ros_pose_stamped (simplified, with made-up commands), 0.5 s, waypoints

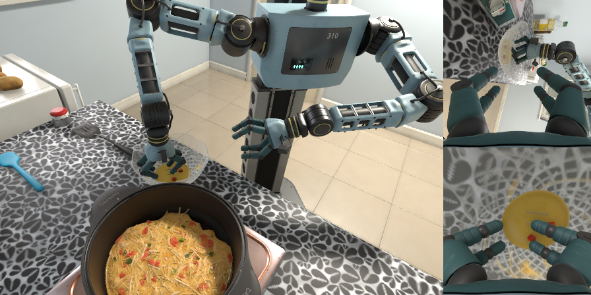R 256 -488 23, 0 0 -100, -29 96 0, 36, tips 19 -26 111, 19 26 111, -19 26 110, -19 -26 110. L 285 -252 155, -16 -90 -40, -7 -40 92, 60, tips 19 39 131, 19 -37 131, -19 -37 131, -19 38 131. Camera 881 -424 635, -76 15 -63, 15 99 4
right_pose: {position: {x: 0.2560, y: -0.4881, z: 0.0235}, orientation: {x: 0.144, y: -0.990, z: 0.000, w: 0.001}}
right_gripper: {position: 0.0362}
right_thumb: {thumb_x: 0.0186, thumb_y: -0.0262, thumb_z: 0.1109}
right_index: {index_x: 0.0186, index_y: 0.0262, index_z: 0.1105}
right_middle: {middle_x: -0.0186, middle_y: 0.0262, middle_z: 0.1105}
right_ring: {ring_x: -0.0186, ring_y: -0.0260, ring_z: 0.1104}
left_pose: {position: {x: 0.2848, y: -0.2516, z: 0.1545}, orientation: {x: 0.834, y: -0.074, z: -0.049, w: 0.545}}
left_gripper: {position: 0.0597}
left_thumb: {thumb_x: 0.0186, thumb_y: 0.0385, thumb_z: 0.1307}
left_index: {index_x: 0.0186, index_y: -0.0374, index_z: 0.1309}
left_middle: {middle_x: -0.0186, middle_y: -0.0375, middle_z: 0.1309}
left_ring: {ring_x: -0.0186, ring_y: 0.0383, ring_z: 0.1312}

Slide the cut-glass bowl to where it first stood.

right_pose: {position: {x: 0.2865, y: -0.5883, z: 0.0243}, orientation: {x: 0.145, y: -0.989, z: 0.001, w: 0.000}}
right_thumb: {thumb_x: 0.0186, thumb_y: -0.0262, thumb_z: 0.1111}
right_index: {index_x: 0.0186, index_y: 0.0259, index_z: 0.1103}
right_middle: {middle_x: -0.0186, middle_y: 0.0267, middle_z: 0.1103}
right_ring: {ring_x: -0.0186, ring_y: -0.0266, ring_z: 0.1102}
left_pose: {position: {x: 0.2847, y: -0.2512, z: 0.1547}, orientation: {x: 0.834, y: -0.074, z: -0.049, w: 0.545}}
left_gripper: {position: 0.0602}
left_thumb: {thumb_x: 0.0186, thumb_y: 0.0388, thumb_z: 0.1312}
left_index: {index_x: 0.0186, index_y: -0.0370, index_z: 0.1304}
left_middle: {middle_x: -0.0186, middle_y: -0.0373, middle_z: 0.1305}
left_ring: {ring_x: -0.0186, ring_y: 0.0384, ring_z: 0.1312}
